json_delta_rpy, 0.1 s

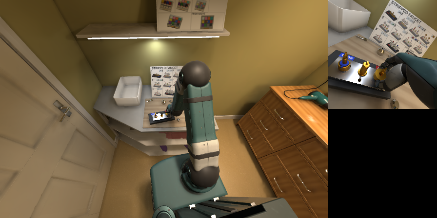R 540 10 67, 6 18 -98, 96 -28 1, 28, tips 14 29 124, 24 73 125, 7 72 124. Base. Head -12 52. Camera 14 157 821, 61 -13 -78, -21 -98 0

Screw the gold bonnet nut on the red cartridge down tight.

{"arm": {"rotation": {"roll": 6.4, "pitch": -3.2, "yaw": -7.3}, "grip": 0.14, "thumb": {"thumb_x": 0.3, "thumb_y": -1.1, "thumb_z": 0.5}}}
